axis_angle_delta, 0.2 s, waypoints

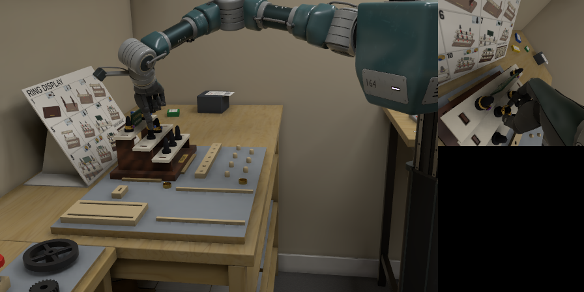R 507 -444 149, -14 4 -99, -25 -97 0, 8, tips 15 30 124, 15 63 126, 7 44 68, -10 41 60, -21 40 54. Base. Camera 782 802 478, -34 -89 -30, -93 37 -4

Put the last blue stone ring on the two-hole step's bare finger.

position: 0.0 0.0 -2.0; rotation: -0.10 -0.99 -0.07 0.1; gripper: 0.0; thumb: 0.0 0.6 -0.1; index: 0.1 -0.6 -0.2; middle: 0.0 0.0 0.0; ring: 0.0 0.0 0.0; little: 0.0 0.0 0.0
base: 0.0 0.0 0.0
